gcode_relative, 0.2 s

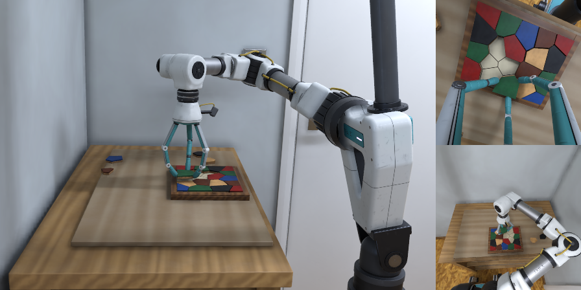R 479 -272 54, -1 0 -100, 18 98 0, 50, tips 0 -31 199, 28 16 199, -27 15 199. Base. Camera 550 1040 476, -12 -96 -25, -99 11 4

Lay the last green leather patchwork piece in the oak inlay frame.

G91 G1 X0.5 Y-0.9 Z-3.3 A0.0 B0.0 C0.0 S35.2
